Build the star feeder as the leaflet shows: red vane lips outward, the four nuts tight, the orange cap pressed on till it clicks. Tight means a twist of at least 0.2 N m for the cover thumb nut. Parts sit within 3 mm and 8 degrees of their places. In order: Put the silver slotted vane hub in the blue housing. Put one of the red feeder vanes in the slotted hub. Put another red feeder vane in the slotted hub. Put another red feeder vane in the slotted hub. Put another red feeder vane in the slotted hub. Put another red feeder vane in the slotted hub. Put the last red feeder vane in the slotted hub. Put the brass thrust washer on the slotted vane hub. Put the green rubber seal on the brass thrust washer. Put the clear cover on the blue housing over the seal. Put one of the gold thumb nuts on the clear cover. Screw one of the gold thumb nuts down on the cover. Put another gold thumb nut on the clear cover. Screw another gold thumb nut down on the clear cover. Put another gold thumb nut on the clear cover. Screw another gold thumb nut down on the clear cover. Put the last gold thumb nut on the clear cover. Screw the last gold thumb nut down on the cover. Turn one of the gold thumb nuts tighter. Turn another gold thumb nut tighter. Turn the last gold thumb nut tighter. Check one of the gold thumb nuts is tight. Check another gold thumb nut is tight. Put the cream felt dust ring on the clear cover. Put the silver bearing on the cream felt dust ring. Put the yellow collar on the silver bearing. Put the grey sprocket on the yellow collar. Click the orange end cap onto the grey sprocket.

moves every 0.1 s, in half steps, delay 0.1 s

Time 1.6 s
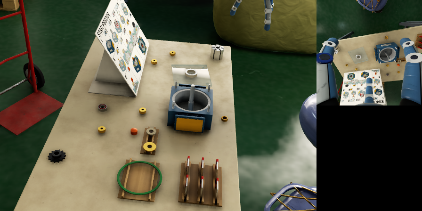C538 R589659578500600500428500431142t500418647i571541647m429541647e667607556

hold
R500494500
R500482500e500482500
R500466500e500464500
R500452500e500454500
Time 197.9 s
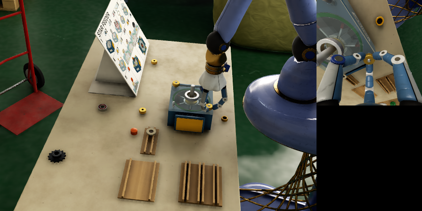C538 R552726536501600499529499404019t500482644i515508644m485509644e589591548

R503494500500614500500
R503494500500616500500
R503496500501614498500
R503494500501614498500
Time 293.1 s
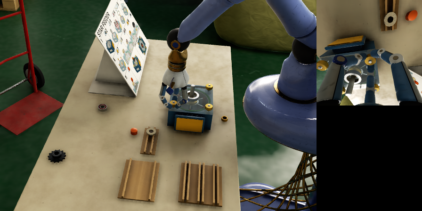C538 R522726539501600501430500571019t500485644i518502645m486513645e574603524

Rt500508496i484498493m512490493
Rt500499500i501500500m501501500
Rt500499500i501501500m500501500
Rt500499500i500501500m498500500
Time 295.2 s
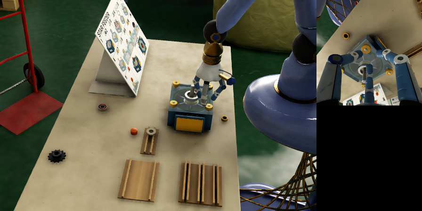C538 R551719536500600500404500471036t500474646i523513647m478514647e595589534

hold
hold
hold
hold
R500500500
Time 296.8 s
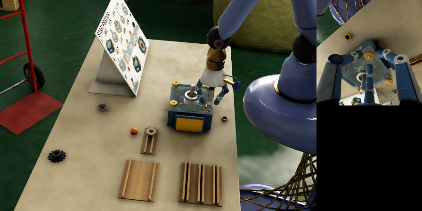C538 R552723536500600500406501466036t500474646i523513647m478514647e593589534

R502512501
R500512500
R500510500
R500510500
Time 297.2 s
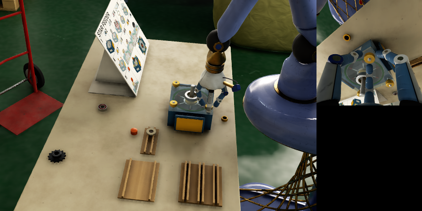C538 R552725536501600500406501466036t500474646i523513647m478514647e591591533

R500512500
R500498500
Rm499500501
hold
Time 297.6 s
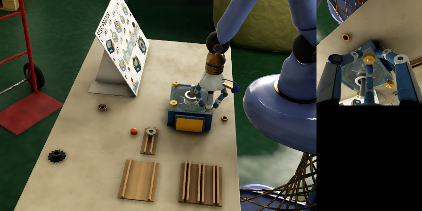C538 R552726536500600500406500466035t500474646i523513647m478513647e590591533

hold
R500500500
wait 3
R501498498t500502500i498499500m502499500
Rt500507500i493496500m507496500
R500498500t500511500i489494500m511494500
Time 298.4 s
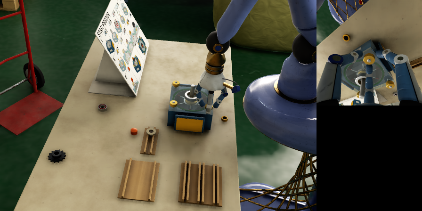C538 R552726536500600500406501466035t500475646i522513647m478513647e590591533

Rt500502499i496498498m504497498
Rt500511494i484491491m517490490
Rt500521487i473484480m528484479
Rt500522488i473484481
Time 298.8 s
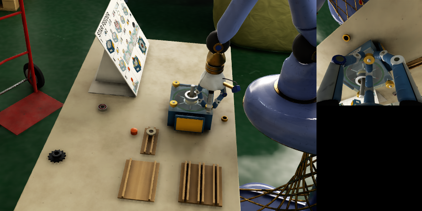C538 R552726536500600500406501466022t500481646i516509646m483509646e590591533

hold
Ri474485482
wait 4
R500496500
R500494500
hold
Rt500524487i471483478m530483478
Rt500526484i468481474m533481474
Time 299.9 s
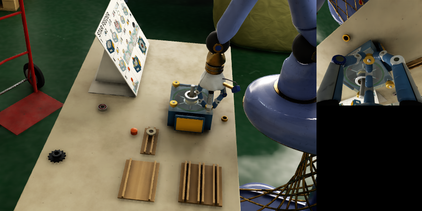C538 R552726536501600500406501466020t500482645i516509646m484509646e590591533

R500496500500502500500t500529481i465480469m536480469
R500496500500524500500i465480470
R500494500500550500500m535480470
R500494500500564500500m535479470
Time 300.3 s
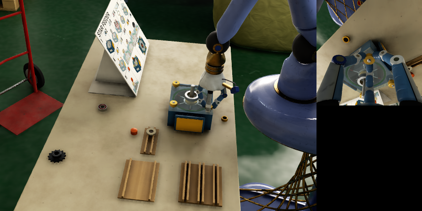C538 R552726536501600500403501477019t500483645i516508645m485510645e590591533

R501496498500566500500
R501494498500566500500
R501494498500568500500i463482470m533477471
R501496498501568498500
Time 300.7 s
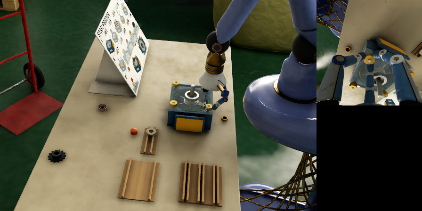C538 R552726536501600500405501531019t500483645i517506645m487511645e591591529

R501496498501566498500t500528482i462484470m531475471
R500494497500568500500
R500494497502568501500
R500496497502568501500i461486469m530473470
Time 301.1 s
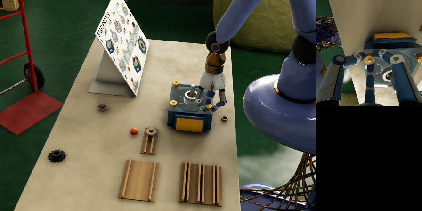C538 R552726536501600500426501567019t500483645i517505645m487512645e591592527

R498496499500566500500
R500494500500552500500
R498496499500536500500i460487469m529471470
R498496499500526500500
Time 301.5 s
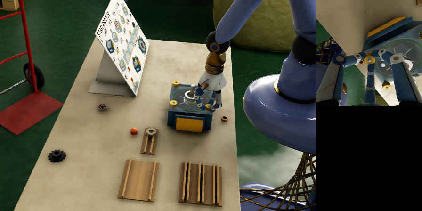C538 R552726536501600500459500591019t500483645i518504645m488513645e591592524

R503494500500522500500i461490470m528468469e505500485
R503494500500522500500t501528482i462492472
R503496500500526500500
R504496501500540500500t501528482i461494472m527465469
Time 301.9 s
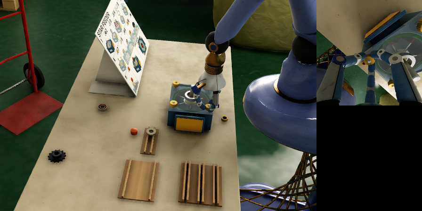C538 R552726536501600500474500597018t500483644i516502645m488515645e591593521

R504496501500554500500
R504496501501550498500t501528482i461497473m525462468
R504494501501534498500
R502498501500494500500t501528481i460499473m524460467
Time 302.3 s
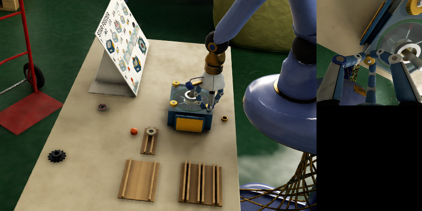C538 R552726536501600500506500600018t500483644i516501644m489516645e591593519

Rt501528481i460500473
Rt501528482i460501474m524459467
R503498500t501528482
Rt502528482i461501474m524458466
Rt501522487i468500481m526466471
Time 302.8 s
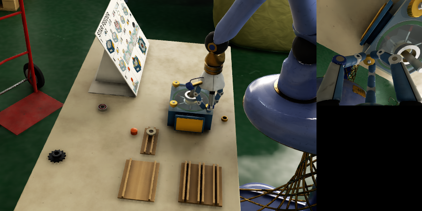C538 R552726536501600500500500600018t500483644i515502644m488516645e590593519

Rt500508496i490498495m508486494
Rt500499500i501500500m500500501
Rt500499500i500501500m499500500
Rt500499500i500502500m498500500
Rt500498500i500502500m497500500
Rt500497500i501503500m496501500
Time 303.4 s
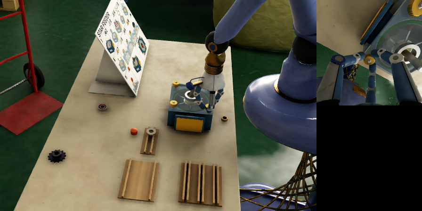C538 R552726536501600500500500600024t500481645i519502645m487517646e591593519

Rt500497500i501503500m496501500
Rt500500499i501503499m498501499
Rt500501500m499500500
R500496500i500500499
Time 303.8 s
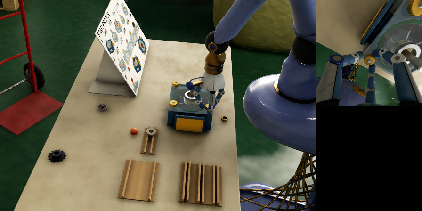C538 R552726536501600500501500600029t500478645i520505645m483518646e591593519

R502476501500494500500i501501500m499500500
R500454506500484500500t500498501i502504502m497497501
R503442524499458502500t500497501i502505502m496497501
R506444545499430502500t500496501i502505501m496497500
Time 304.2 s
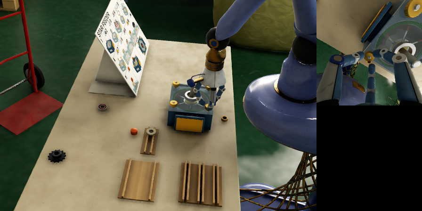C538 R552721536501600500495500600029t500479645i521507645m482517646e595591521

R509464560500412500500t500497501i501504501m498498500
R511486570501402498500m498498500
R509506572500400500500
R509518572500402500500
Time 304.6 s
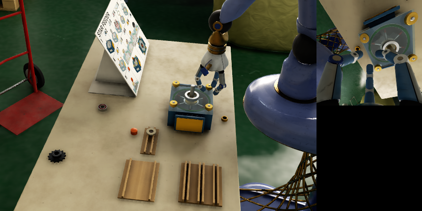C538 R554713548500600499441501580035t500475646i522512646m478514646e602586532

R509526569500410500500
R507528565502416501500
R505528552502436501500
R504526535502456501500
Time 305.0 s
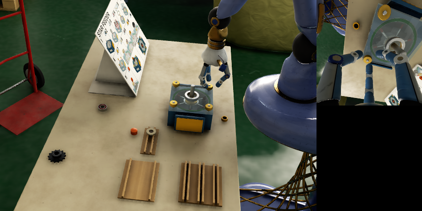C538 R556718562501600499404501526035t500475646i522513647m478513646e596588539

R503516518500478500500
R500506506500492500500
R500500500
hold
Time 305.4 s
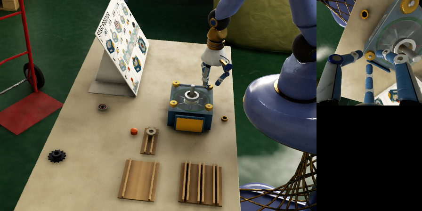C538 R556721567500600499400501506035t500475646i522513647m478513646e592590543

hold
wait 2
R500502500
hold
R500500500
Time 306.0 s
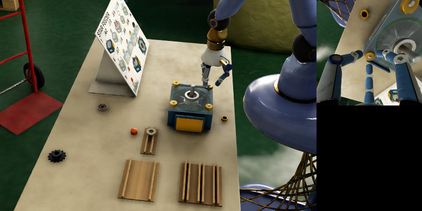C538 R556722567501600499400501506035t500475646i522513647m478513646e592590543

hold
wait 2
R497502500
R497506500503500500500
R497510500
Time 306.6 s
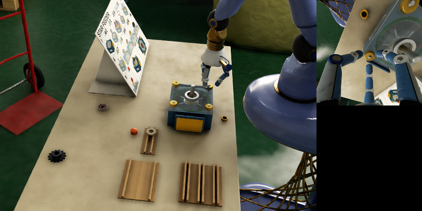C538 R556722567501600500400501506035t500475646i522513647m478513646e591590543

R500512500
R500512500
R500512500
R500510500
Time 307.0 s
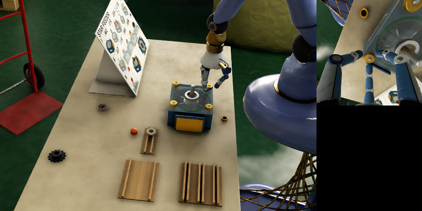C538 R556725567501600501400501506035t500475646i522513647m478513646e589591543

R500510500
R500512500
R500500500
R502498501i501501501
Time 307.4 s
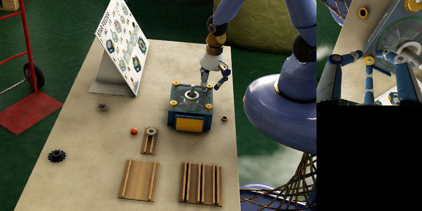C538 R556726567500600501400500506035t500475646i521512646m478513646e587592543

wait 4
R500498500
Rt500502500i498499500m502499500
Rt500508500i493496500m507496500
Rt500511500i490494500m510494500
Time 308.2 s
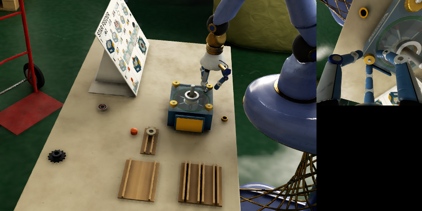C538 R556726567501600501400501506033t500476646i521513647m478512646e588592543

Rt500504500i497498500m503498500
Rt500509495i488493493m512493493
Rt500521487i474484481m526485481
Rt500531479i463479468m536479468
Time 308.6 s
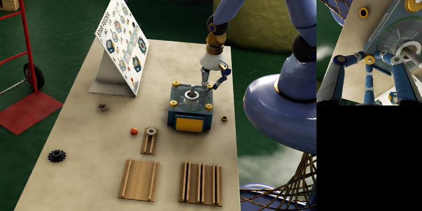C538 R556726567501600501400501506021t500482646i516510646m484509646e588592543

Rt500530480
Rt500529481m534480471
Ri465479470
hold
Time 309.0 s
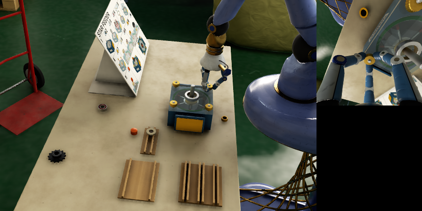C538 R556726567501600501400501506019t500483645i516509645m485509645e588592543

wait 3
R500496500
hold
hold
R500496500500528500500
R500496500500558500500
R500496500500572500500
R500496500500572500500
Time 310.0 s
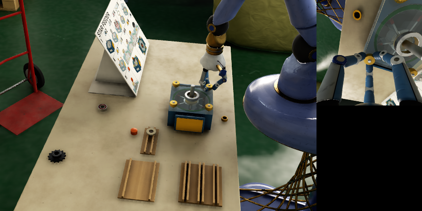C538 R556726567501600500408501538019t500483645i516509646m485509645e587592541

R500496500502572501500
R498496499502570501500
R498496499500558500500
R500496500500546500500i464481470m533477471
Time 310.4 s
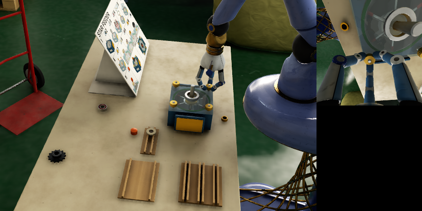C538 R556726567501600501433500574019t500483645i516508646m486511645e586593538

R500496500500540500500
R498496499500538500500i462483469
R498496499500538500500
R497496500502536501500i461484469m530475471
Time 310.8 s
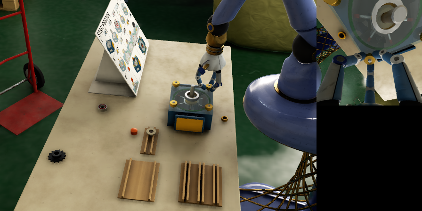C538 R556726567501600500461500592019t500483645i517506645m487513645e585593536

R500496500502528501500i461486470m530473471
R500496500500518500500t500526484i464490474m527473474e499502486
R500496500500514500500t500528481i461489470m529470470
R500496500500514500500m528469470
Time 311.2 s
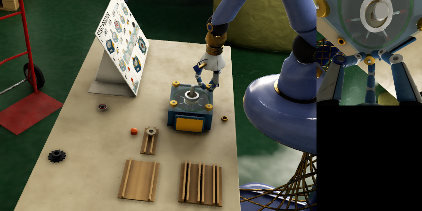C538 R556726567501600501474499597019t500483645i517504645m488514645e584594534

R502496501500514500500i461490471m528468470
R500500500500498500500i460491471
Rt501528482m527467470
Rt501528482i460492471
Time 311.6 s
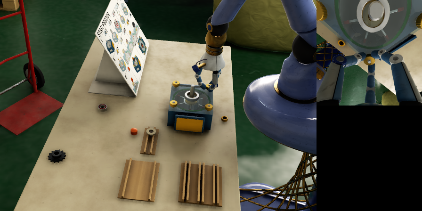C538 R556726567501600501477499597019t500483645i516504645m487514645e584594533

Rt501528482m527466469
hold
Rt501523486i466492476m525470475
Rt500509496i487496494m510487494
Rt500499500i500500501m500501500
Rt500499500i501501500m499501500
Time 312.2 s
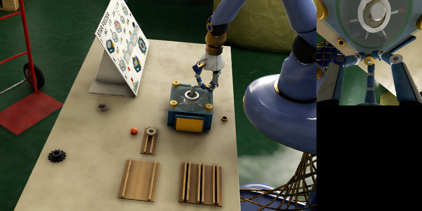C538 R556726567501600501476499597021t500482645i517504645m486514646e584594533

Rt500499500m499501500
Rt500499500i500502499m498500500
Rt500497500i502502500m497501500
Rt500497499i502503499m497501499
Rt500498500
Rt500499500i502503500m497499500
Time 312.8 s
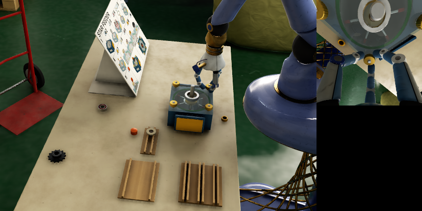C538 R556726567500600501477499597028t500478645i520507645m483516646e584594533

R500496500t500498501i502504501m497498501
R501476498500494500500t500497501m497497501
R501452496500482500500i501503501m497498501
R500442479500454500500t500498501
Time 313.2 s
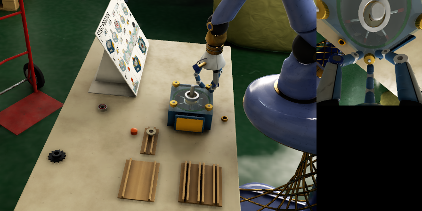C538 R556724567500600501475499597033t500476646i522511646m479514646e586593533

R495446456500424500500
R493464441500402500500
R492484432498394499500
R492502430498394499500
